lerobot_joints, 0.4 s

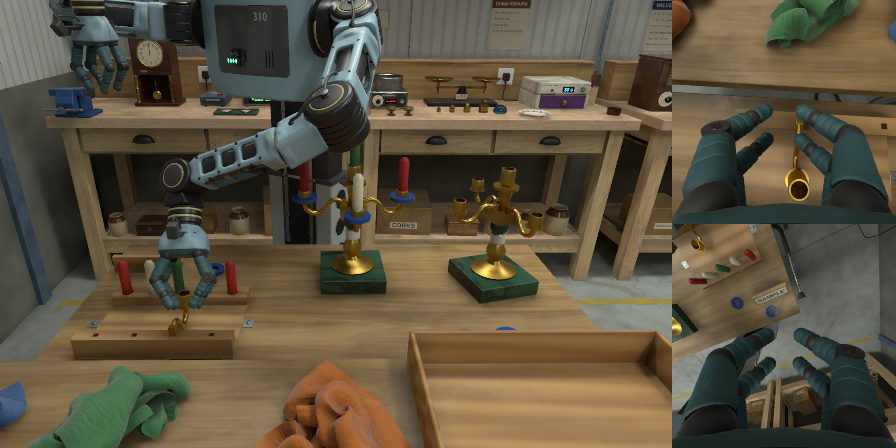R joints 93 70 -69 134 -73 106 -32, 333 -230 422, 0 0 -100, 15 -99 0, 19, tips 18 -18 131, 19 18 131, -19 18 131, -19 -17 131. L joints 62 23 -101 88 -151 82 24, 514 129 104, 48 33 -82, 55 -84 -1, 23, tips 19 20 131, 19 -20 131, -19 -20 131, -19 20 131. Torso joints 809. Base. Camera 1000 696 574, -80 -44 -42, -48 88 1
{"right_j1.pos": 92.8, "right_j2.pos": 69.7, "right_j3.pos": -69.5, "right_j4.pos": 133.7, "right_j5.pos": -72.8, "right_j6.pos": 105.8, "right_j7.pos": -32.3, "right_grip.pos": 17, "right_thumb_x.pos": 18.2, "right_thumb_y.pos": -17.6, "right_thumb_z.pos": 131.1, "right_index_x.pos": 18.6, "right_index_y.pos": 17.9, "right_index_z.pos": 130.7, "right_middle_x.pos": -18.6, "right_middle_y.pos": 17.8, "right_middle_z.pos": 131.3, "right_ring_x.pos": -18.6, "right_ring_y.pos": -17.4, "right_ring_z.pos": 131.1, "left_j1.pos": 61.6, "left_j2.pos": 22.8, "left_j3.pos": -100.8, "left_j4.pos": 87.7, "left_j5.pos": -151.2, "left_j6.pos": 81.9, "left_j7.pos": 24.5, "left_grip.pos": 21, "left_thumb_x.pos": 18.5, "left_thumb_y.pos": 19.9, "left_thumb_z.pos": 130.8, "left_index_x.pos": 18.6, "left_index_y.pos": -19.7, "left_index_z.pos": 130.9, "left_middle_x.pos": -18.6, "left_middle_y.pos": -19.9, "left_middle_z.pos": 131.1, "left_ring_x.pos": -18.6, "left_ring_y.pos": 20.0, "left_ring_z.pos": 130.7, "t1.pos": 809.0, "forward.pos": 0.0, "left.pos": 0.0, "turn_left.pos": 0.0}

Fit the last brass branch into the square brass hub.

{"right_j1.pos": 92.7, "right_j2.pos": 69.8, "right_j3.pos": -69.5, "right_j4.pos": 133.7, "right_j5.pos": -72.8, "right_j6.pos": 105.8, "right_j7.pos": -32.4, "right_grip.pos": 17, "right_thumb_x.pos": 18.2, "right_thumb_y.pos": -17.8, "right_thumb_z.pos": 131.1, "right_index_x.pos": 18.6, "right_index_y.pos": 17.5, "right_index_z.pos": 130.9, "right_middle_x.pos": -18.6, "right_middle_y.pos": 18.1, "right_middle_z.pos": 131.4, "right_ring_x.pos": -18.6, "right_ring_y.pos": -17.4, "right_ring_z.pos": 131.3, "left_j1.pos": 61.2, "left_j2.pos": 19.8, "left_j3.pos": -101.2, "left_j4.pos": 83.5, "left_j5.pos": -152.0, "left_j6.pos": 78.4, "left_j7.pos": 22.6, "left_grip.pos": 21, "left_thumb_x.pos": 18.5, "left_thumb_y.pos": 19.4, "left_thumb_z.pos": 130.7, "left_index_x.pos": 18.6, "left_index_y.pos": -20.1, "left_index_z.pos": 130.7, "left_middle_x.pos": -18.6, "left_middle_y.pos": -19.5, "left_middle_z.pos": 131.0, "left_ring_x.pos": -18.6, "left_ring_y.pos": 19.5, "left_ring_z.pos": 130.4, "t1.pos": 809.1, "forward.pos": -0.3, "left.pos": 0.1, "turn_left.pos": 0.0}
